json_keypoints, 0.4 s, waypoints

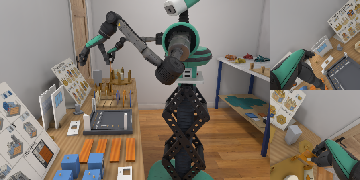R 632 -421 186, 5 -1 -100, 98 18 5, 0, tips 15 40 125, 24 54 125, 5 53 126, -10 38 59, -22 41 51. L 398 447 336, -1 0 -100, -99 -14 1, 96, tips 15 12 123, 21 -106 124, 4 -106 125, -13 -107 122, -28 -104 102. Base. Camera -20 1393 513, 23 -93 -30, -97 -23 -2
{"right": {"points": [626.1, -419.2, 306.2, 622.2, -422.3, 185.8, 641.8, -418.8, 186.8], "thumb": [14.5, 40.3, 124.8], "index": [23.6, 54.3, 125.1], "middle": [4.5, 53.3, 125.6], "ring": [-10.1, 37.6, 58.5], "little": [-21.8, 41.4, 50.8]}, "left": {"points": [399.6, 446.2, 456.4, 340.8, 438.7, 337.0, 455.7, 454.7, 335.8], "thumb": [15.1, 12.0, 123.1], "index": [21.1, -105.7, 124.2], "middle": [4.0, -106.2, 125.3], "ring": [-12.5, -106.9, 121.5], "little": [-28.1, -104.4, 102.2]}, "base": [0.0, 0.0, 0.000]}

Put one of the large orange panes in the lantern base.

{"right": {"points": [626.2, -419.2, 297.9, 622.4, -422.4, 177.6, 642.1, -418.8, 178.5], "thumb": [17.0, 62.0, 115.7], "index": [21.7, 45.2, 121.3], "middle": [4.9, 42.0, 119.6], "ring": [-10.4, 38.4, 58.2], "little": [-21.4, 41.4, 50.6]}, "left": {"points": [399.5, 446.3, 456.4, 340.7, 438.9, 337.0, 455.6, 454.8, 335.8]}, "base": [0.0, 0.2, 0.000]}
